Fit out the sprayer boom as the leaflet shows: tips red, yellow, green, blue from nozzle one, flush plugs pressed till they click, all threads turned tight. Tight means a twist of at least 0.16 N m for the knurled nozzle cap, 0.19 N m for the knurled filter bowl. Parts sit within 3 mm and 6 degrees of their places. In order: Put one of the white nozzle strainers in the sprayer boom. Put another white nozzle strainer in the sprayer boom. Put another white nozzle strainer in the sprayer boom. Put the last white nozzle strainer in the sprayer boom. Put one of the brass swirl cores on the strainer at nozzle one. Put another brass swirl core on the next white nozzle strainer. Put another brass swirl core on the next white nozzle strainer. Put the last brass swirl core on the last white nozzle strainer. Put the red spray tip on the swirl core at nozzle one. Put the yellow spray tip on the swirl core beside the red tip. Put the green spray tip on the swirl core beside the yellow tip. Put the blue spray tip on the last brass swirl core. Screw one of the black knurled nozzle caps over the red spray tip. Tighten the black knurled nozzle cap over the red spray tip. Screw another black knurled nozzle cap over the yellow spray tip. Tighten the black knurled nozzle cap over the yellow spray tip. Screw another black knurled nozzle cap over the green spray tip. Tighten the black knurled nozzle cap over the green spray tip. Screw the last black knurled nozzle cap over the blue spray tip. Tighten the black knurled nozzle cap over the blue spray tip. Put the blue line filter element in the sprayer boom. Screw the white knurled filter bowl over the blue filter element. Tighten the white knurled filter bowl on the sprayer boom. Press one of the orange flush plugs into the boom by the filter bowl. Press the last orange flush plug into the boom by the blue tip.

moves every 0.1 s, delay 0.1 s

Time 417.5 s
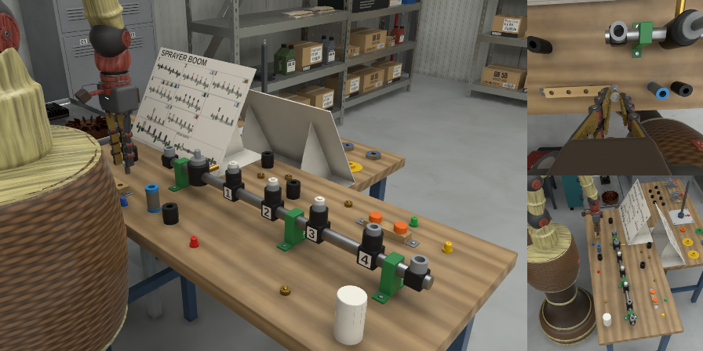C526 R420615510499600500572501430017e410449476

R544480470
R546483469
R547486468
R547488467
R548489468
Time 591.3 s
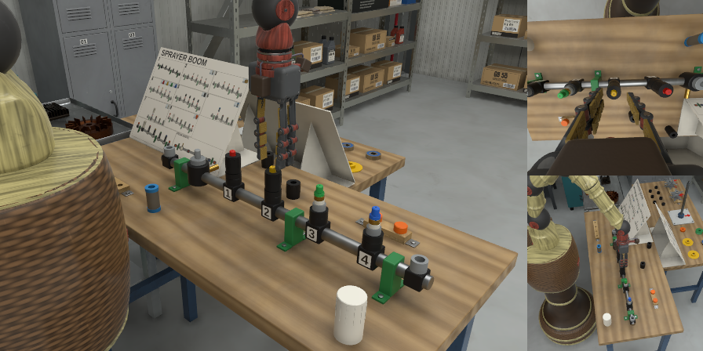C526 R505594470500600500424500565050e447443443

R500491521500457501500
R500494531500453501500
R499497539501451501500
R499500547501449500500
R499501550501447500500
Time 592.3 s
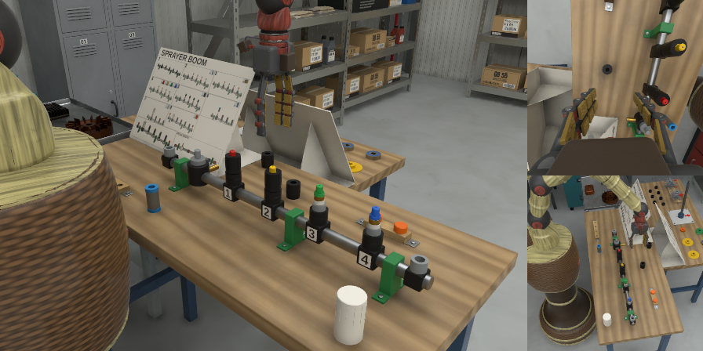C526 R505594510500600499443499418076e449450463

R500503551502448500500
R500503549502450500500
R501503545502453500500
R500506537501457500500
R500507529501461500500
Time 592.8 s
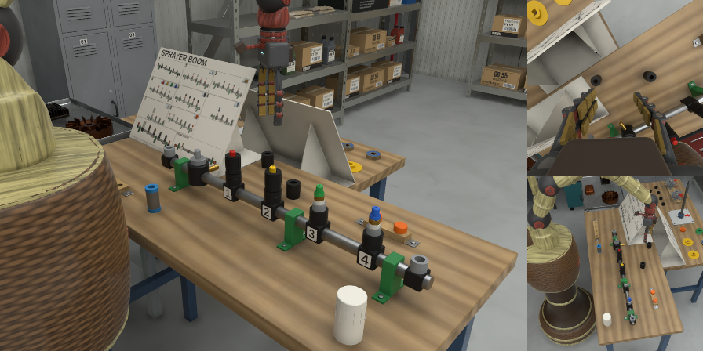C526 R506596539500600499537499407076e451460478

R499511520501469500500
R500515514501477500500
R500523508501488500500
R500529505501496500500
R499533501
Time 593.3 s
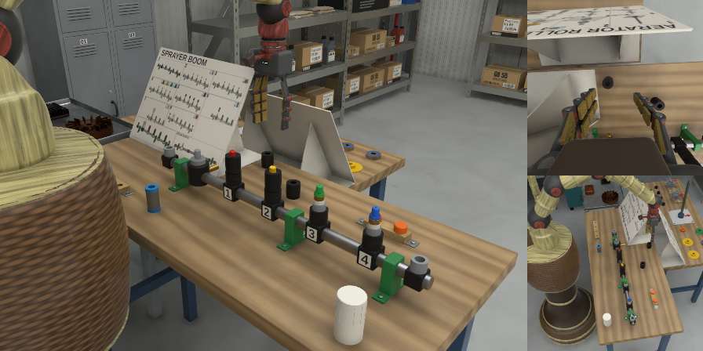C526 R506605548500600499572500431076e453468486

R499532499
R499526498
R500519497
R500511498
R500506498
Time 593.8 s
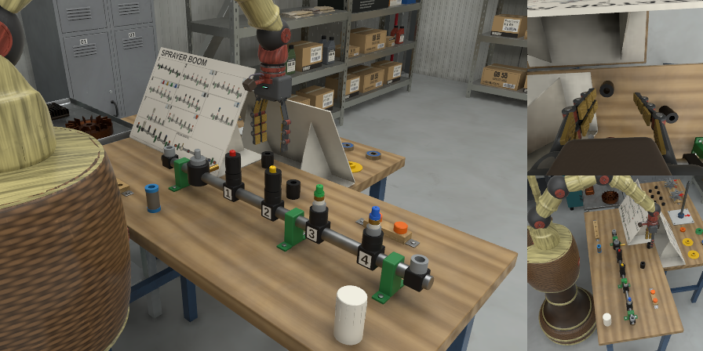C526 R506620548500600499572500430076e456478490

hold
hold
R499498499
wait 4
R501497498
hold
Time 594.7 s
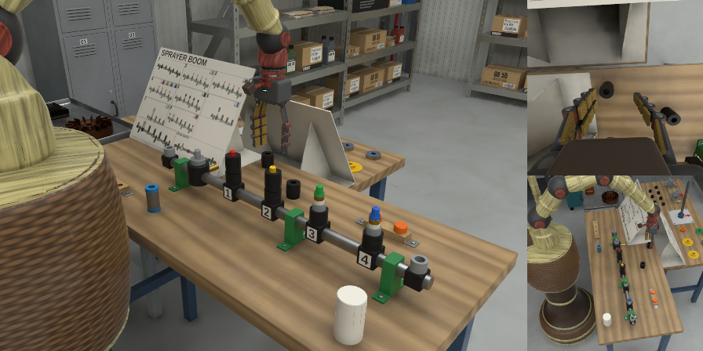C526 R506621548500600500572500430076e457479490

hold
hold
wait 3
R499502502
R499507505
R499513505
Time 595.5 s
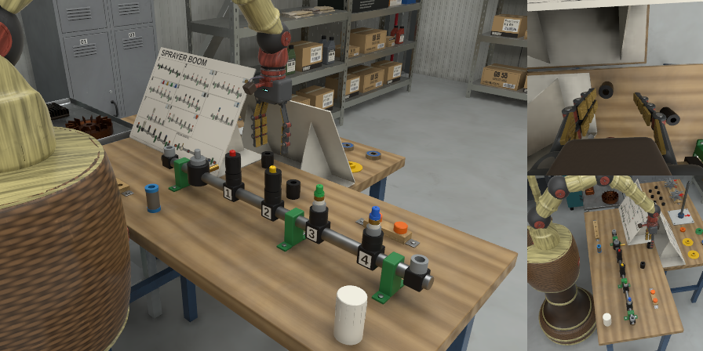C526 R506621548500600500572500430076e457479490

R500516503
R499516500
R499512498
R499507498
R500504498
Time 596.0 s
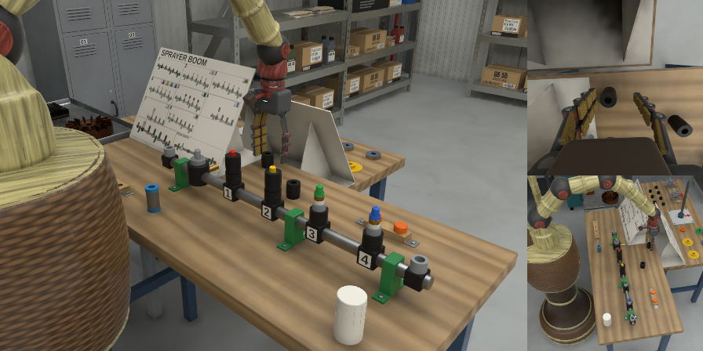C526 R506629550500600500572500430076e458485493

R500501499
hold
hold
R500498499500500500460
R500498499500500500460
R500498499500500500460
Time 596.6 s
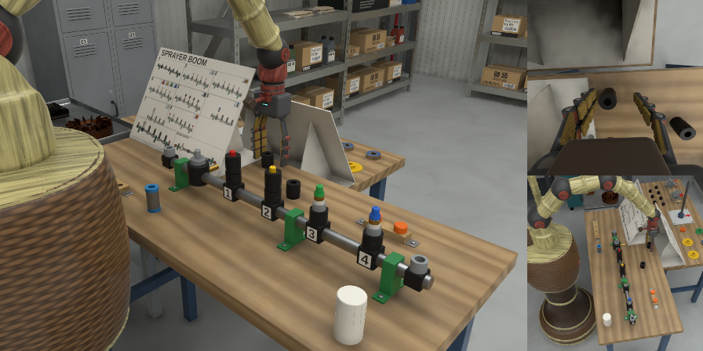C526 R506631550500600500572500430076e459486494

hold
hold
R499498498501500500460
R499498498501500500460
R500498498500500500460
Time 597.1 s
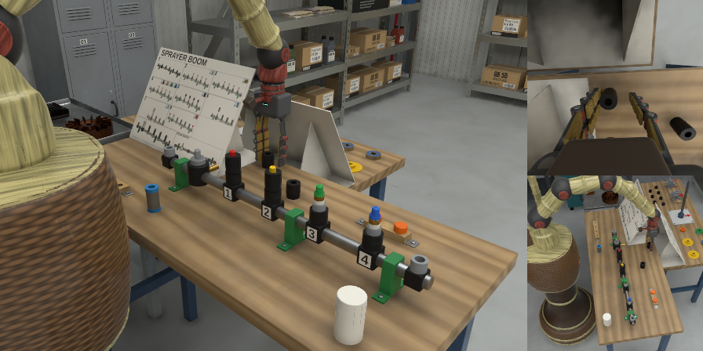C526 R506631550500600500572500430054e459486494

R500498499500500500460
R500498499500500500460
hold
hold
hold
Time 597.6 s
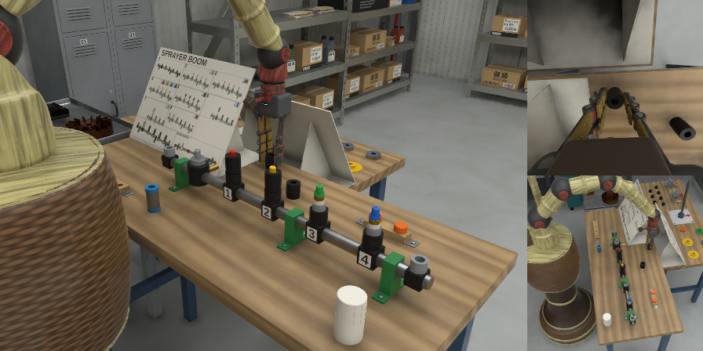C526 R506631550500600500572500430032e459486494

R499498499
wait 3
R500491498
R500481498
R500467499
R499457499
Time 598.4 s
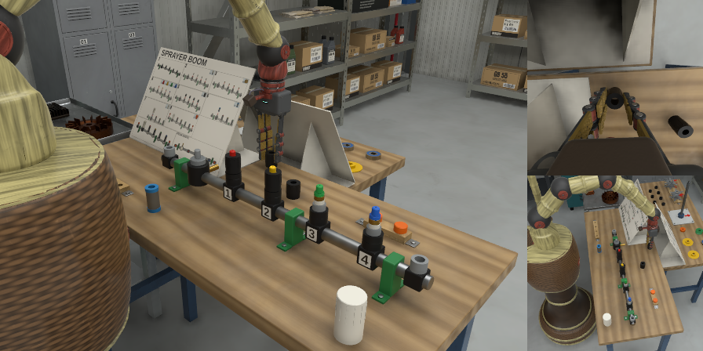C526 R506629550500600500572500430032e458484493

R500447500
R500443499
R500443498
R500446498
R500454497
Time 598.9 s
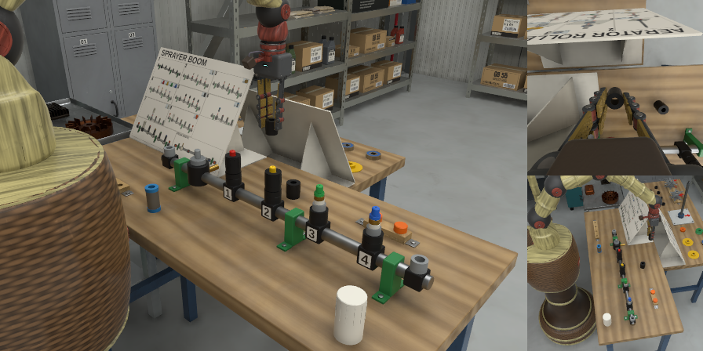C526 R506606550501600501572500430032e453468486

R501463495
R502474489
R503480484
R504487475
R506491467
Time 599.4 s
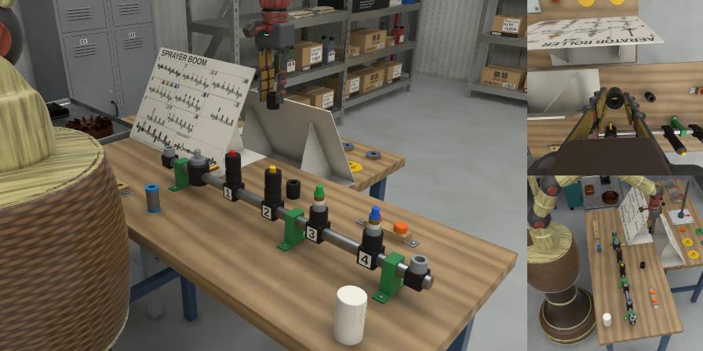C526 R506586547500600500572500430032e449459480

R509496455
R510498447
R511500442
R512500442
R511500442
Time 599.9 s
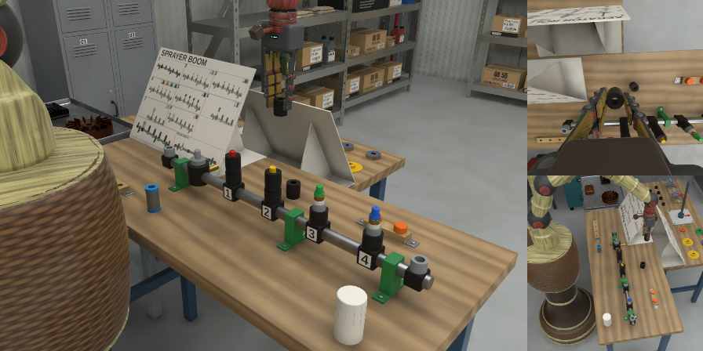C526 R511585524500600501572501430032e450451467

R511500443
R511500443
R511500442
R512500442
R512500442
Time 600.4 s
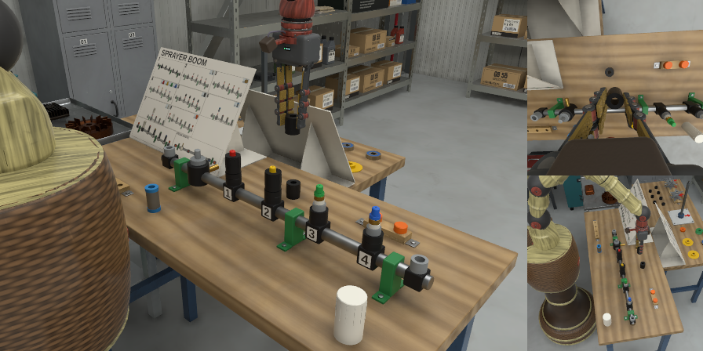C526 R517586495500600501572501430032e451447453

R511501442
R512500443
R511500444
R511500446
R509501452
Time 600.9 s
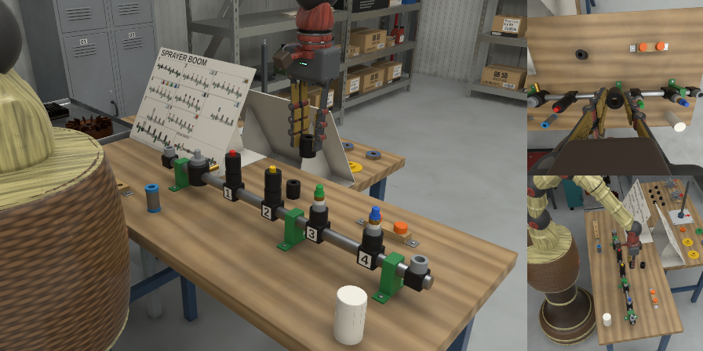C526 R523587466500600501572501430032e453444440

R508501459
R506503471
R503505482
R500507492
R499505498
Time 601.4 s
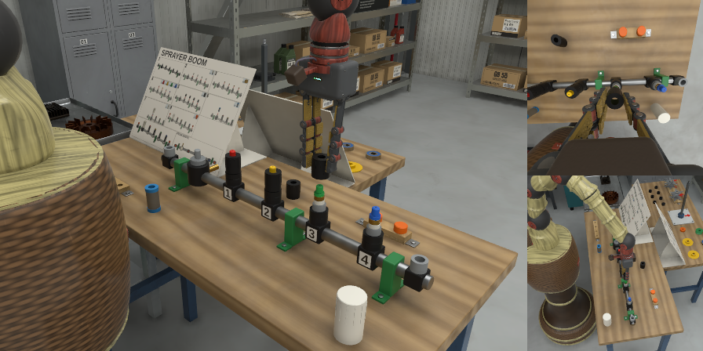C526 R527589448500600500572500430032e456445432

R499502500
R499499501
hold
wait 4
R498499501
hold
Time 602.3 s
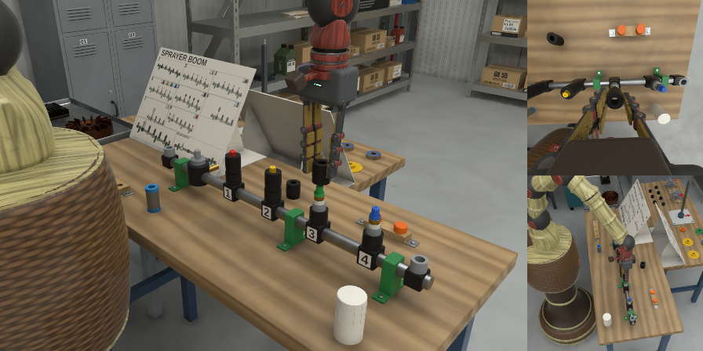C526 R527591447500600500572500430032e457446432

hold
hold
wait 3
R499500500501494500500
R499503500501486500500
R499506499500475500500
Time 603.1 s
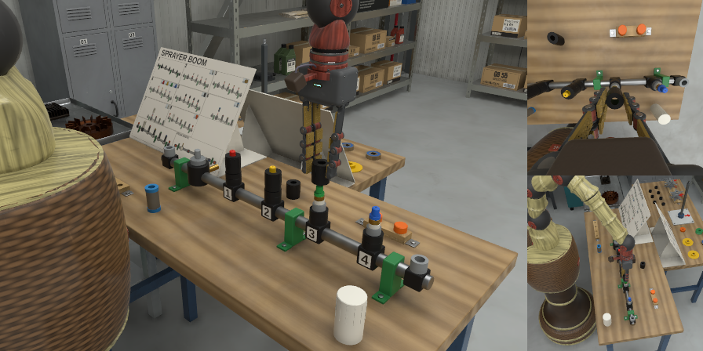C526 R527591448500600500574500432032e457446432

R499507499500466500500
R499509500500458500500
R499511500500455499500
R498512500500457499500
R498511500501462500500
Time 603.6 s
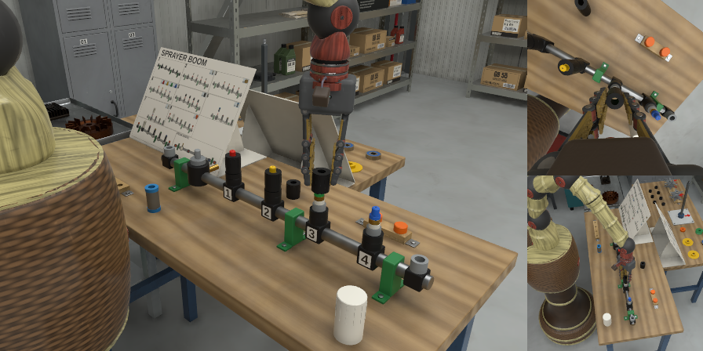C526 R527596448500600500599500487032e460448433

R498509500501474500500
R499507500500487500500
R499504500500498499500
R499502500500507499500
R499501500500521500500
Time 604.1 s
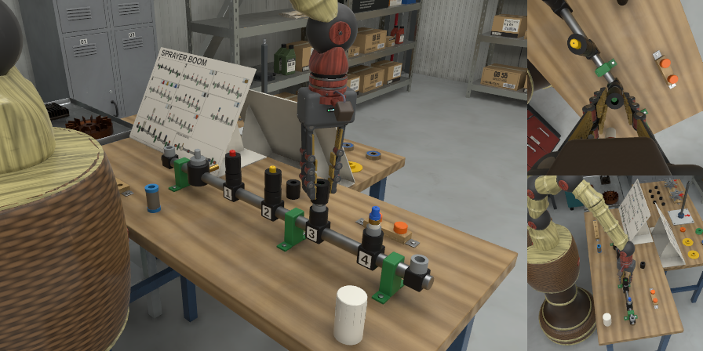C526 R527601448500600500597500526032e462451433

R498501500500533500500
R499500500500544500500
R499500500500550500500
R499500500499551500500
R498501500499548500500
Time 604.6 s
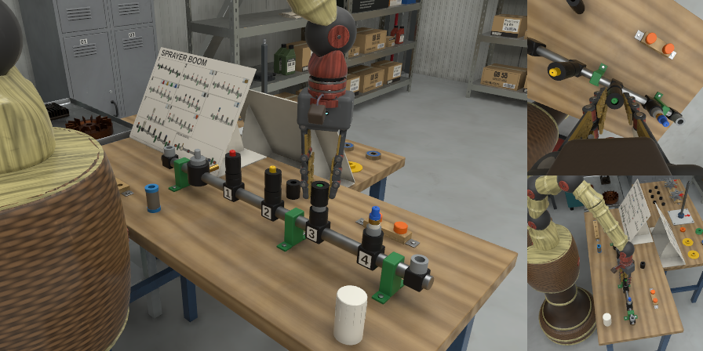C526 R527602448500600501594500466032e463452433

R499501500500540500500
R499502500500529500500
R499501499500516500500
hold
hold
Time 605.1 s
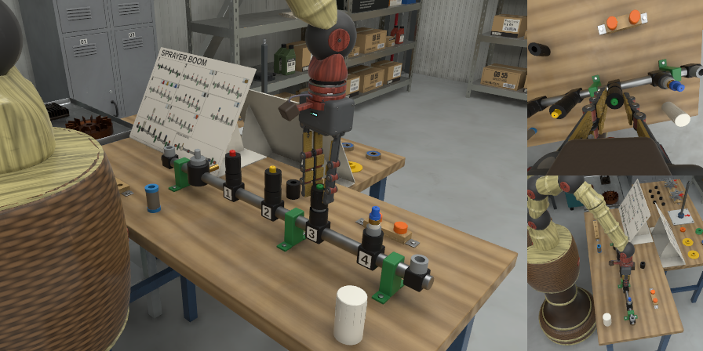C526 R527603448500600500557500418032e463452434

hold
hold
R498499500500508500500
R499498500500517500500
R499498500500530500500
R499498500500540500500
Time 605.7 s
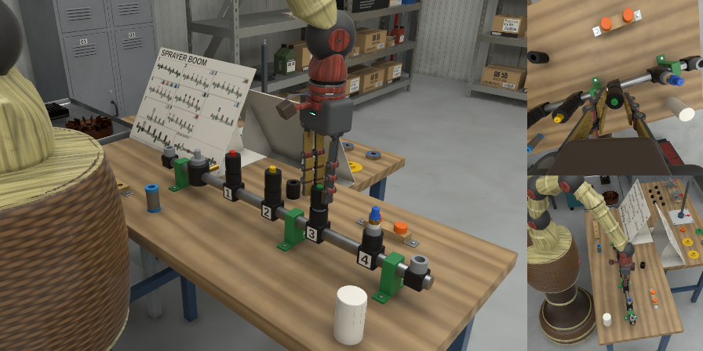C526 R527603448500600500550500414032e463452434

R499498500500550500500
R499498500500555500500
R499498500499558500500
R499498500499559500500
R499498500499559500500
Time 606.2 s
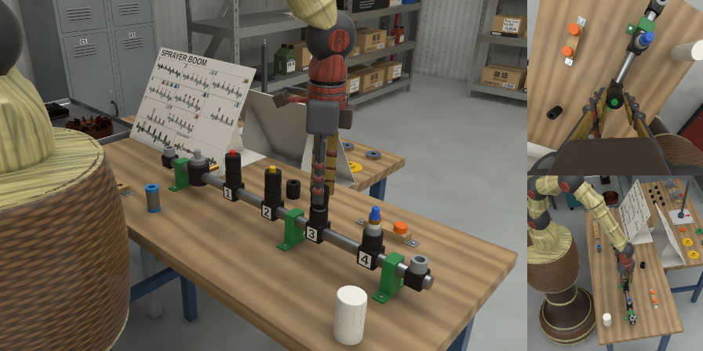C526 R527604448500600500463500407032e463452434

R499498500499559500500
R499498500499559500500
R499498500499559500500
R499498500499559501500
R500498500499559501500
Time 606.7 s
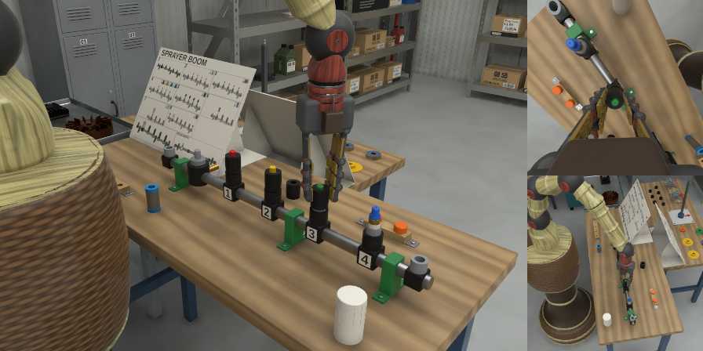C526 R527604448501600501401501485032e463452434

R500498500499559501500
R500498500500558501500
R499498500500554500500
R499498500500546500510
R499498500500528500500
